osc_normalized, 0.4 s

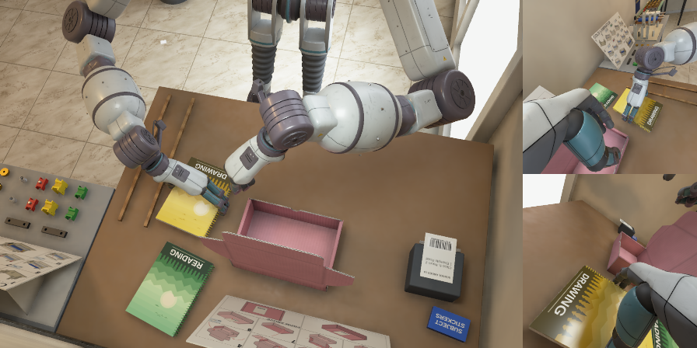R 615 -89 841, 5 0 -100, 15 99 0, 119, tips 21 -26 144, 30 142 146, 6 143 149. L 606 103 1094, -33 3 -94, -73 62 28, 38, tips 21 -29 153, 30 -87 154, 6 -87 155. Base. Camera 1055 334 2087, -40 -19 -90, -28 96 -8

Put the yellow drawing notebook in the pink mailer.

[0.002, -0.002, 0.015, -0.003, 0.003, -0.046, -1.00, 0.000, 0.000, 0.000, 0.000, 0.000, 0.000, 0.000, 0.000, 0.000, 0.000, 0.000, 0.000, 0.000, 0.000, 0.000, 0.35, 0.000, 0.000, 0.000, 0.000, 0.000, 0.000, 0.000, 0.000, 0.000, 0.000, 0.000, 0.000]
